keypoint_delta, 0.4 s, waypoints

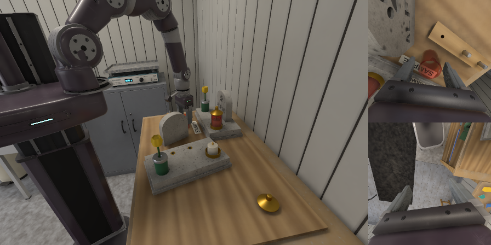R -370 111 122, 0 100 0, 87 0 50, 94. L -24 396 763, 0 100 -1, -52 1 86, 71. Base. Camera 460, -3 48 88, 100 7 0

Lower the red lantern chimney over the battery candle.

R500500500500500499500500499 L500500500514499476487500523 B500500500
